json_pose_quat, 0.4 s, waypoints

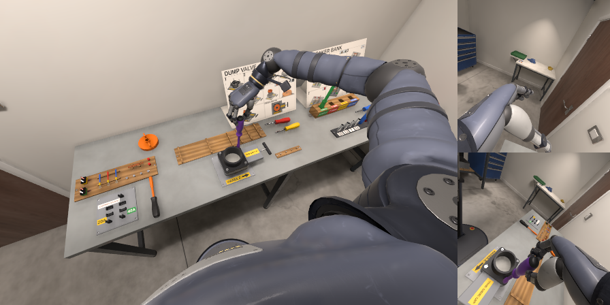R 523 -241 1126, -5 8 -100, -10 99 9, 20, tips 15 30 124, 24 66 126, 6 62 124, -11 43 56, -22 42 51. L 395 404 1464, 74 40 -54, 48 -88 0, 96, tips 15 12 123, 21 -106 124, 4 -106 125, -13 -107 122, -28 -104 102. Base. Head -22 57. Camera 111 -26 1613, 50 -21 -84, -38 -92 0
{"right": {"position": [0.523, -0.241, 1.126], "rotation": [0.021, 0.052, -0.998, -0.042], "gripper": 0.020, "thumb": [0.015, 0.030, 0.124], "index": [0.024, 0.066, 0.126], "middle": [0.006, 0.062, 0.124], "ring": [-0.011, 0.043, 0.056], "little": [-0.022, 0.042, 0.051]}, "left": {"position": [0.395, 0.404, 1.464], "rotation": [0.119, -0.850, -0.217, -0.466], "gripper": 0.096, "thumb": [0.015, 0.012, 0.123], "index": [0.021, -0.106, 0.124], "middle": [0.004, -0.106, 0.125], "ring": [-0.013, -0.107, 0.122], "little": [-0.028, -0.104, 0.102]}, "base": [0.000, 0.000, 0.000], "head": [-0.390, 1.000]}

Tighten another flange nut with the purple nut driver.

{"right": {"position": [0.524, -0.242, 1.142], "rotation": [0.024, 0.049, -0.998, -0.038], "gripper": 0.004, "thumb": [0.018, 0.053, 0.115], "index": [0.022, 0.049, 0.120], "middle": [0.006, 0.053, 0.120], "ring": [-0.010, 0.043, 0.057]}, "left": {"position": [0.398, 0.404, 1.463], "rotation": [0.119, -0.850, -0.217, -0.465]}, "head": [-0.388, 0.998]}
